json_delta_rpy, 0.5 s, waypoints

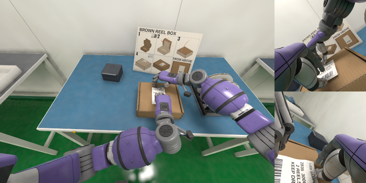R 565 -59 93, 18 37 -91, 38 83 42, 11, tips 14 35 124, 21 61 126, 4 61 125, -12 61 121. L 438 -81 105, 54 3 -84, -84 -3 -54, 15, tips 15 -31 124, 21 -62 125, 4 -62 125, -13 -62 122. Base. Camera 140 9 555, 62 7 -78, 11 -99 0

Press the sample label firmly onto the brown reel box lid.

{"right": {"position": {"x": -4.0, "y": -0.4, "z": -6.0}, "rotation": {"roll": -0.1, "pitch": 0.6, "yaw": 0.2}, "grip": 0.43, "thumb": {"thumb_x": 0.6, "thumb_y": -27.3, "thumb_z": 1.8}, "index": {"index_x": 0.0, "index_y": 2.0, "index_z": 0.0}, "middle": {"middle_x": 0.0, "middle_y": 2.0, "middle_z": 0.0}, "ring": {"ring_x": 0.0, "ring_y": 2.0, "ring_z": 0.0}}, "left": {"position": {"x": -51.9, "y": 14.4, "z": -10.0}, "rotation": {"roll": 0.0, "pitch": 0.1, "yaw": 0.0}, "thumb": {"thumb_x": 0.0, "thumb_y": 1.0, "thumb_z": 0.7}, "index": {"index_x": 0.0, "index_y": 0.8, "index_z": 0.0}, "middle": {"middle_x": 0.0, "middle_y": 0.9, "middle_z": -0.9}, "ring": {"ring_x": 0.0, "ring_y": -0.1, "ring_z": 0.0}}, "base": {"forward": 0.0, "left": 0.2, "turn_left": 0.0}}
